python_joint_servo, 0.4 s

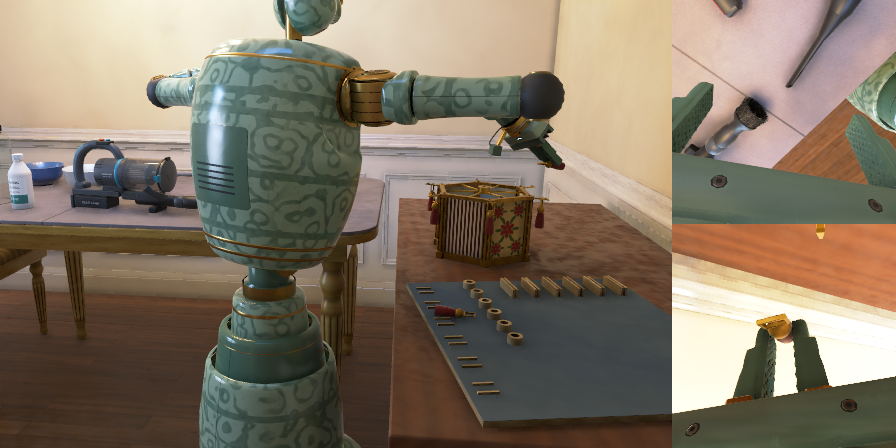R joints 108 73 -102 120 75 -105 -75, 530 -446 217, 54 -50 -68, 45 85 -27, 15. L joints 20 86 8 130 149 -135 62, 342 393 241, 1 -1 -100, -50 -87 0, 110. Torso joints 275. Base. Camera -932 -996 435, 74 63 -25, 65 -76 1
right.servo_j([1.879, 1.276, -1.775, 2.097, 1.315, -1.825, -1.312])
right.gripper.move(0.015)
left.servo_j([0.357, 1.500, 0.146, 2.269, 2.609, -2.357, 1.080])
left.gripper.move(0.110)
torso.move(0.275)
base.move(0.000, 0.000, 0.000)

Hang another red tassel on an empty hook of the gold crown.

right.servo_j([1.879, 1.279, -1.775, 2.098, 1.312, -1.822, -1.315])
right.gripper.move(0.012)
left.servo_j([0.359, 1.503, 0.143, 2.271, 2.609, -2.354, 1.080])
base.move(0.002, 0.002, 0.083)
